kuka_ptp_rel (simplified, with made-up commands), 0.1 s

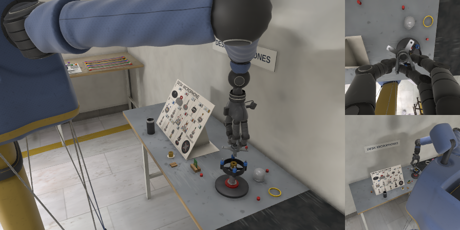R joints 107 62 -127 110 -67 -1 -116, 660 -473 209, 0 -1 -100, -32 -95 1, 13, tips 0 -23 175, 15 27 178, -15 -3 173. Torso joints 872. Base. Camera -54 -1106 797, 50 74 -45, 82 -57 -3

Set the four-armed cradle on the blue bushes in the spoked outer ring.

PTP_REL {A1 -0.21, A2 1.21, A3 0.30, A4 0.47, A5 -0.50, A6 -0.32, A7 -2.59}
GRIP(0.0)
